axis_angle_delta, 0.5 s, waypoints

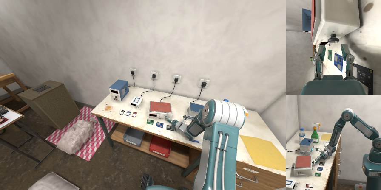R 560 107 840, 60 75 -29, 6 -40 -91, 34. Camera 25 177 1495, 76 21 -62, 26 -96 0

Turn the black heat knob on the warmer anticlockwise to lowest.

position: 1.5 0.8 -0.2; rotation: -0.67 -0.04 -0.74 0.1; gripper: 2.2
